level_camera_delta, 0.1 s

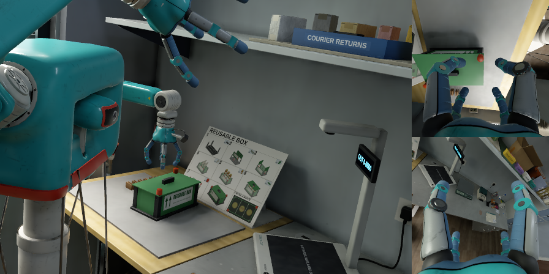R 21 35 710, 81 43 40, 42 4 -91, 126, tips 0 -73 123, 72 0 123, 0 72 123, -72 0 123. L -87 503 1500, 1 100 1, 12 1 -99, 71, tips 0 42 123, 42 0 123, 0 -42 123, -42 0 123. Base. Camera 730, 3 26 97, 99 -12 0

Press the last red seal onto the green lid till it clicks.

done
